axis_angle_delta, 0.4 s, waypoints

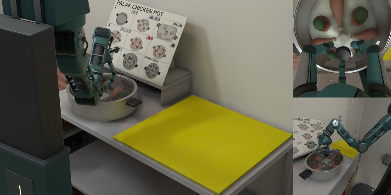R 510 200 119, 1 0 -100, -70 -72 -1, 54, tips 0 -33 152, 30 17 153, -33 19 153. Base. Camera -947 -932 978, 76 47 -46, 53 -85 1

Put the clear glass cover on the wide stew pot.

position: 0.0 0.0 4.0; rotation: -0.84 -0.53 0.06 0.2; gripper: 5.0; thumb: 0.0 0.0 0.0; index: -0.2 -0.1 -0.1; middle: 0.3 -0.2 0.0
base: 0.0 0.0 0.0
